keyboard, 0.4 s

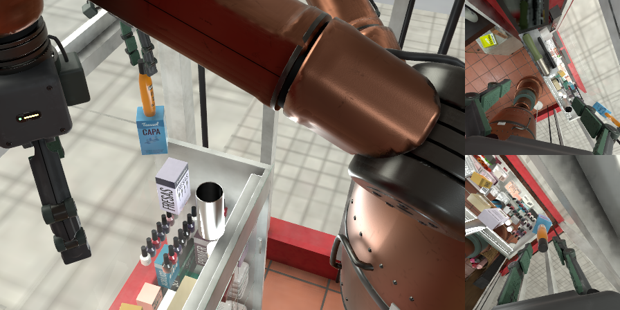R -214 638 995, 7 99 7, -69 0 72, 52. L -178 393 342, 0 100 0, -40 0 92, 138. Camera 1784, 0 69 73, 100 0 0

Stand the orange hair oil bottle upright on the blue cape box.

R> r37 s1 z28
